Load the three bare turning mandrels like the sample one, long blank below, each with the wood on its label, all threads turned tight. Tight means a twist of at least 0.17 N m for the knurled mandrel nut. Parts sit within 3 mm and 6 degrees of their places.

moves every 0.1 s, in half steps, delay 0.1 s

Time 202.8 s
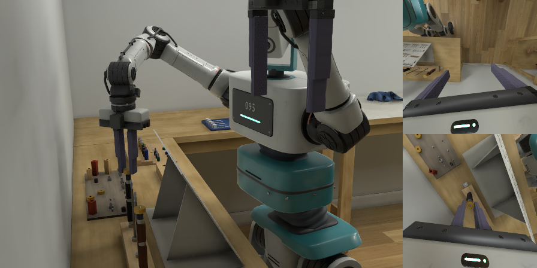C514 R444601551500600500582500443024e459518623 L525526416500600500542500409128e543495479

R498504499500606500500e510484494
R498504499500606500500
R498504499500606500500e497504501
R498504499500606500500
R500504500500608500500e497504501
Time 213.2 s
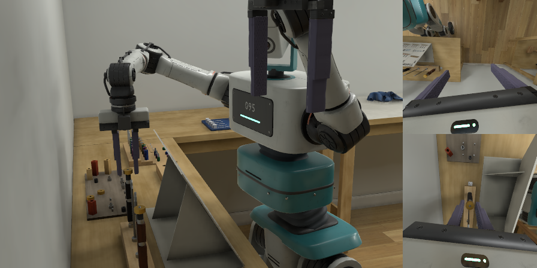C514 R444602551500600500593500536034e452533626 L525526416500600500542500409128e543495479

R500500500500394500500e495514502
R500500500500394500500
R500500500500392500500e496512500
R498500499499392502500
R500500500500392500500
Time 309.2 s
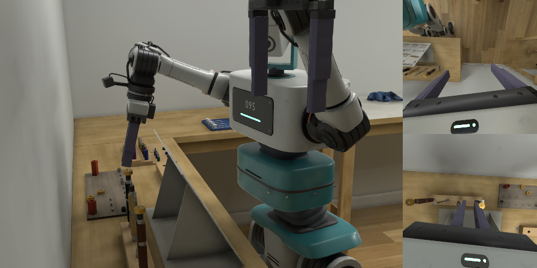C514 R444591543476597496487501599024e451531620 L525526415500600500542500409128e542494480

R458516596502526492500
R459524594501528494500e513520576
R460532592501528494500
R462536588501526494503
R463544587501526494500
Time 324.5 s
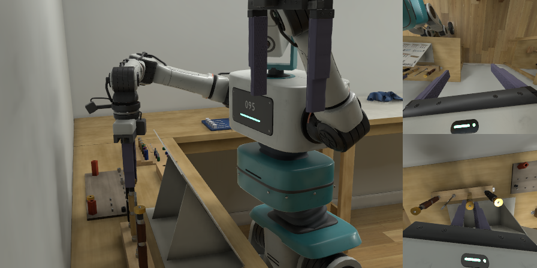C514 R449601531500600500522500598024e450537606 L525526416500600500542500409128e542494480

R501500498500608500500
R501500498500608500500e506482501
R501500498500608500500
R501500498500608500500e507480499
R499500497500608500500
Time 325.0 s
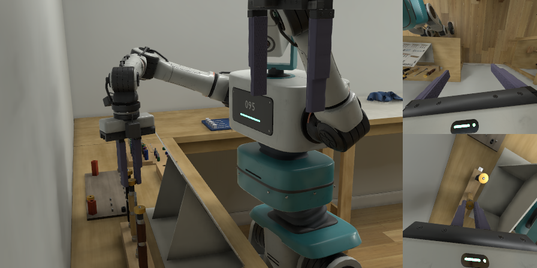C514 R449601531500600500595500533024e451532606 L525526416500600500542500409128e542494480

R499500497500606500500
R499500497500606500500e510480498
R499500497500608500500
R499500497500608500500
R499500497500608500500e511476496
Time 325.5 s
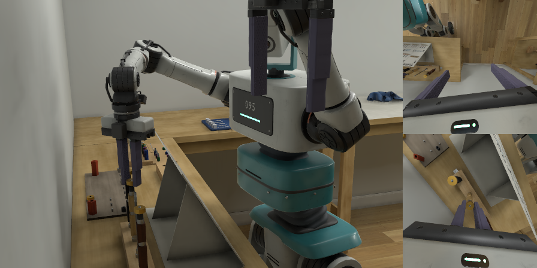C514 R449601531500600500578500437024e453528605 L525526416500600500542500409128e542494480

R499500497500608500500
R499500497499608502500
R499500497500608500500e514476494
R498500499500608500500
R498500499500608500500
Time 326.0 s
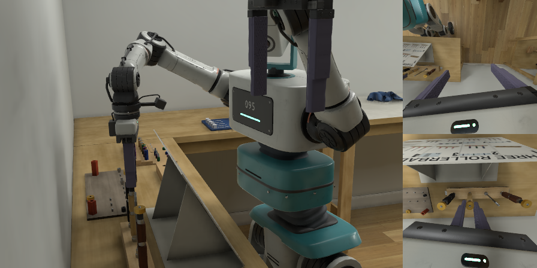C514 R449602531500600500487500401024e457521604 L525526416500600500542500409128e542494480

R498500499500608500500e518474491
R498500499502608501500
R498500499502608501500
R498500499500600500511e521474490
R498500499500562500500
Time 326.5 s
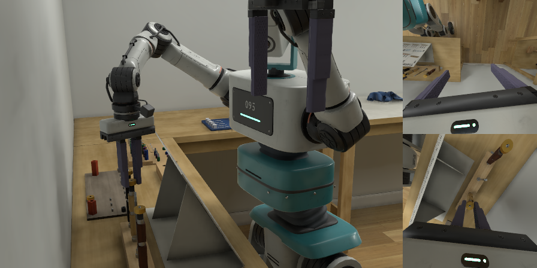C514 R449602531500600500410500457024e462514602 L525526416500600500542500409128e542494480

R498500499500522500500
hold
hold
R502500501
R502500501502492501500
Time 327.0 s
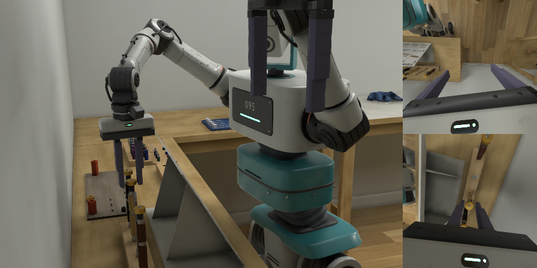C514 R449602530500600500406500466035e463513602 L525526416500600500542500409128e542494480

R502500501502454501500
R500500500500414500500
R500500500500396500500e480524512
R500500500500394500500
R500500500500394500500e485524508
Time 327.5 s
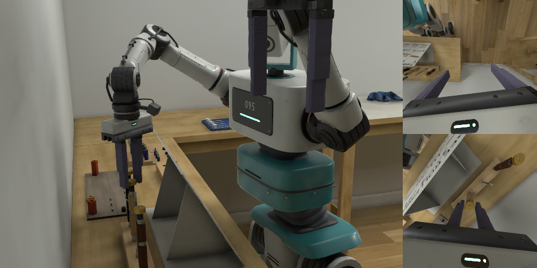C514 R449601531500600500453500412035e458519603 L525526416500600500542500409128e542494480

R500500500500394500500
R500500500500392500500e487522504
R500500500501392498500
R500500500500394500500
R500502500500394500500e490520502
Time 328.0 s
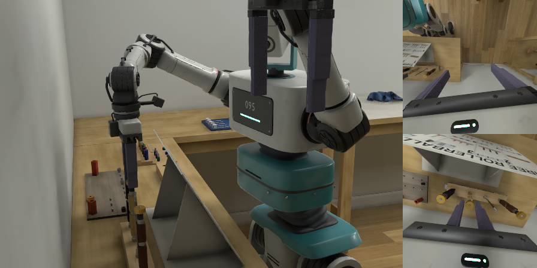C514 R449601530500600500550500413035e454526605 L525526416500600500542500409128e542494480

R500502500500392500500
R500500500502392501500
R500500500500394500500e493514501
R500500500500394500500
R500500500500392500500
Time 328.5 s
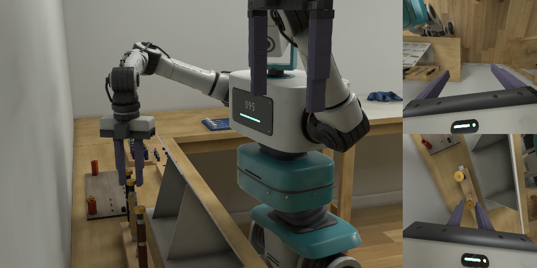C514 R449601530500600500600500496035e452531606 L525526416500600500542500409128e542494480

R500500500500392500500e493518501
R500500500500394500500
R500500500500394500500
R500500500500392500500e496514500
R500500500500392500500
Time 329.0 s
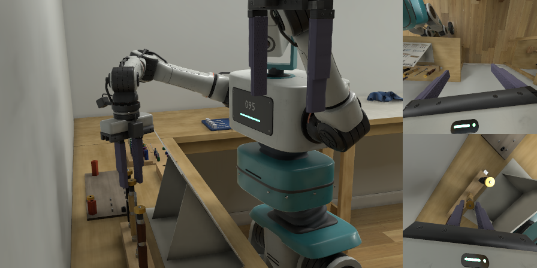C514 R449602531500600500556500583035e450536605 L525526416500600500542500409128e542494480

R500500500500392500500
R500500500500394500500e496512498
R500500500500394500500
R500500500500392500500e497510501
R500502500500392500500
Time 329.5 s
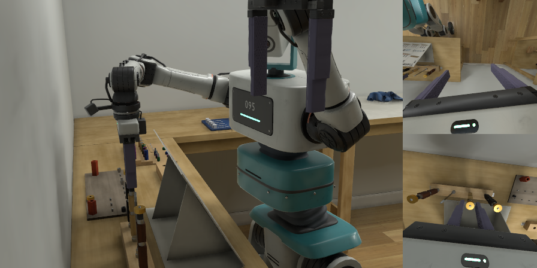C514 R449601531500600501459500591035e449539605 L525526416500600500542500409128e542494480

R500500500500394500500
R500500500500394500500e497510501
R500500500500400500465
R500500500500434500500
R500500500498472499500
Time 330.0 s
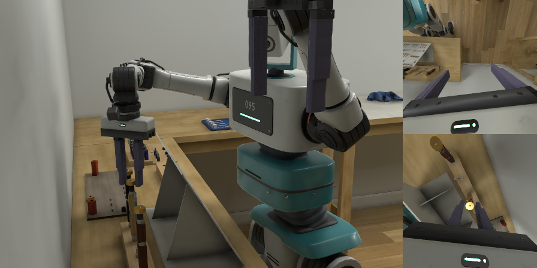C514 R449601531500600500404500527035e448543605 L525526416500600500542500409128e542494480

R500500500500492500500
hold
hold
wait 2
R500500500500546500500e502490501
R500500500500590500500
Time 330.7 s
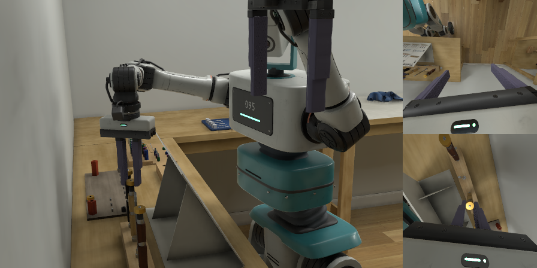C514 R449601531500600500404500527024e448542605 L525526416500600500542500409128e542494480

R500500500500606500500
R500500500500608500500e504486502
R500500500500608500500
R501500498500608500500e505482503
R501500498500608500500
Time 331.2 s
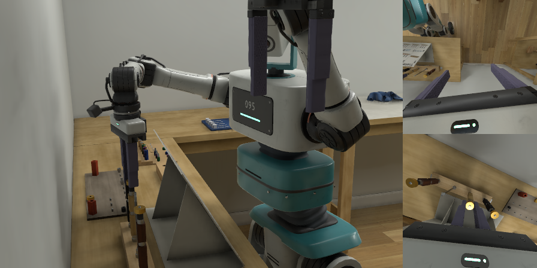C514 R449601531500600500471500596024e449538605 L525526416500600500542500409128e542494480

R501500498500608500500
R501500498500608500500e504486500
R501500498500608500500
R501500498500608500500
R501500498500608500500e507480499
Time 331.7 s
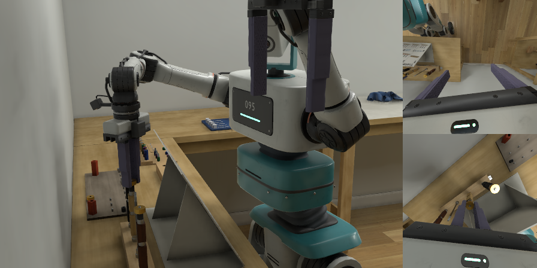C514 R449602531500600500567500575024e450535606 L525526416500600500542500409128e542494480

R501500498500608500500
R499500497500608500500
R499500497500606500500e508480497
R499500497500608500500
R499500497500608500500
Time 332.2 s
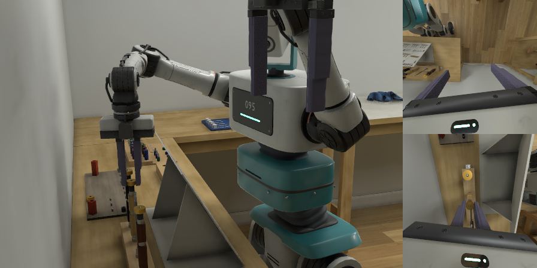C514 R449602531500600500599500483024e452530606 L525526416500600500542500409128e542494480

R499500497500608500500e511478496
R499500497500608500500
R499500497500608500500
R499500497500608500500e513476493
R499500497500608500500
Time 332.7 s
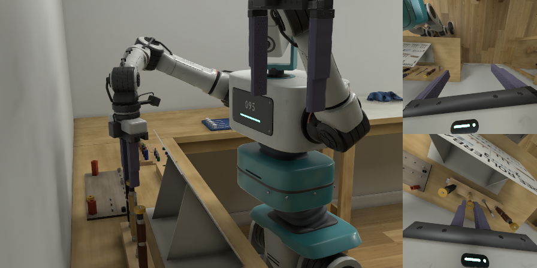C514 R449602531500600500537500407024e455524605 L525526416500600500542500409128e542494480

R498500499500608500500
R498500499500608500500e515474492
R498500499500608500500
R498500499500608500500
R498500499502608501500e522474488
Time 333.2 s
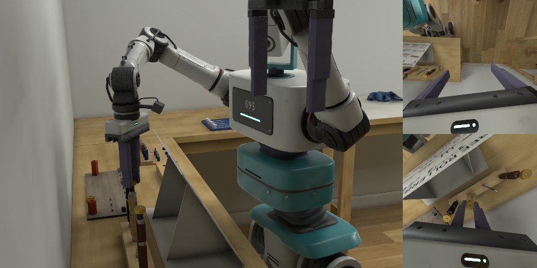C514 R449602531500600500440500420024e459518603 L525526416500600500542500409128e542494480

R498500499502600501511
R498500499500562500500
R498500499500522500500
hold
R502500501500492500500
